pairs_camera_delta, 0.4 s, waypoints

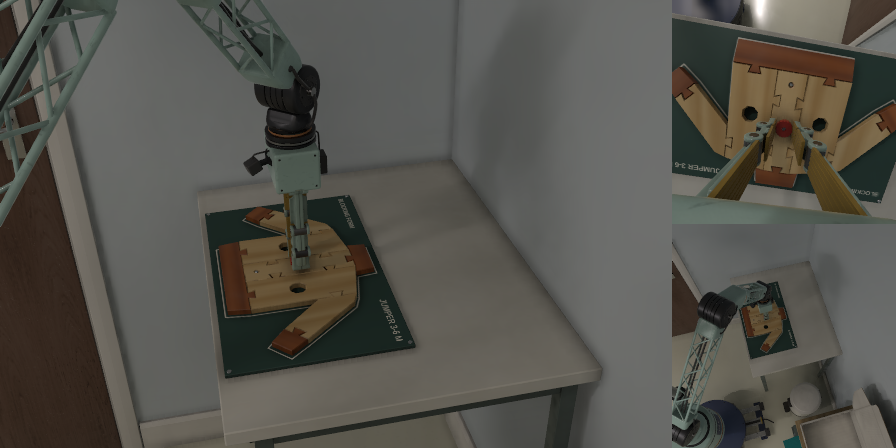R -72 53 1528, 3 85 53, -23 -51 83, 32. Base. Camera 903, -3 -85 -53

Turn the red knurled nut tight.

position x=+0 y=-1 z=+0 rotation rx=+0.3 ry=+11.0 rz=+6.4 grip=-5 | base forward=+0 left=+0 turn_left=+0.0
